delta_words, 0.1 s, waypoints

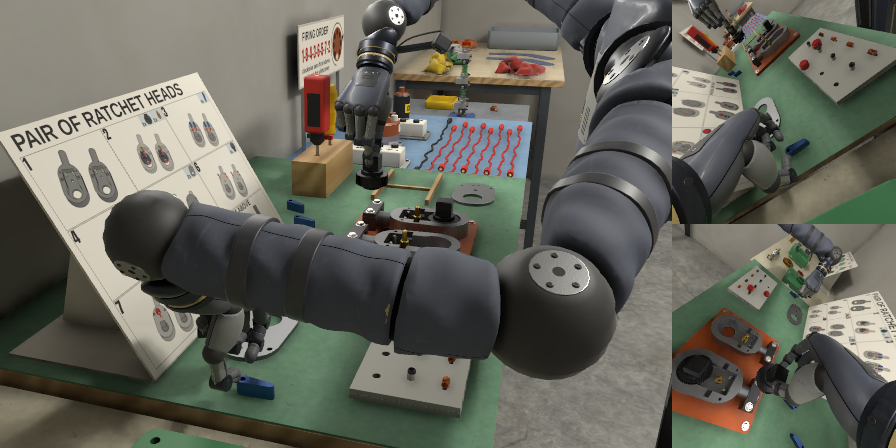R 57 284 1024, 0 100 1, -34 1 -94, 10, tips 15 29 124, 16 64 125, 7 44 63, -10 42 56, -22 41 51. L -99 399 586, 1 100 -1, -34 0 -94, 13, tips 18 -27 106, 17 -67 108, 7 -43 74, -10 -40 66, -22 -39 59. Base. Camera 422, 0 37 93, 100 0 0

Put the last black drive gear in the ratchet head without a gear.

R right 60 near 80 cw 1 close 10t502519493i503480492m500500500r500500500l501499501 L right 0 tipleft 1 close 1t499500501i500500500m500500500r500500499l500500500 B500500501
